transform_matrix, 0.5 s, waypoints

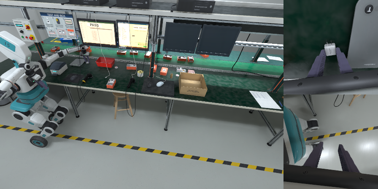R 270 -80 954, 11 22 -97, 94 -34 3, 48. L 301 813 779, -2 24 -97, -100 -10 0, 33. Base. Camera 1322 -1101 1838, -7 76 -64, 99 11 3
right matrix: 0.326 0.939 0.109 0.270 0.913 -0.343 0.220 -0.080 0.244 0.028 -0.969 0.954; gripper: 0.048
left matrix: 0.094 -0.995 -0.020 0.301 -0.966 -0.096 0.242 0.813 -0.243 -0.004 -0.970 0.779; gripper: 0.033
base: 0.000 0.000 0.000

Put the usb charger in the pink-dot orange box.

left matrix: 0.191 -0.970 0.149 0.282 -0.979 -0.178 0.098 0.777 -0.068 -0.164 -0.984 0.826; gripper: 0.024
